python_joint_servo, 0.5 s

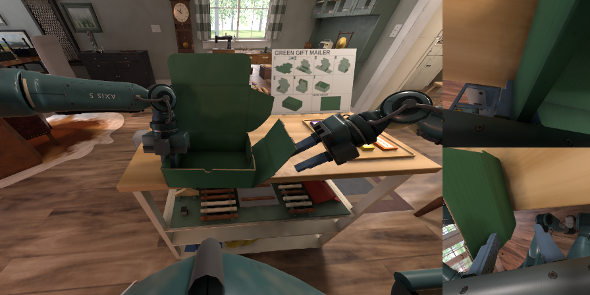R joints 109 83 -103 121 -48 62 -144, 371 -212 935, 8 73 -67, -7 -67 -74, 54. L joints 112 29 -114 96 -57 86 -126, 406 121 871, -32 3 -95, -9 -100 0, 9. Torso joints 265. Base. Camera 114 -6 1203, 77 -5 -64, -6 -100 0
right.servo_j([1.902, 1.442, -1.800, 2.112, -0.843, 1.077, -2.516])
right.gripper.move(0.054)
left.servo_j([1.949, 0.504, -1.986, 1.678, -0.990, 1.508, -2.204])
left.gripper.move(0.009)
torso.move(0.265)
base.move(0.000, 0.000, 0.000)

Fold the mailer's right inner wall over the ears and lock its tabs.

right.servo_j([1.961, 1.175, -1.860, 2.168, -0.951, 0.871, -2.243])
right.gripper.move(0.067)
left.servo_j([1.945, 0.499, -1.989, 1.674, -0.990, 1.512, -2.211])
left.gripper.move(0.000)
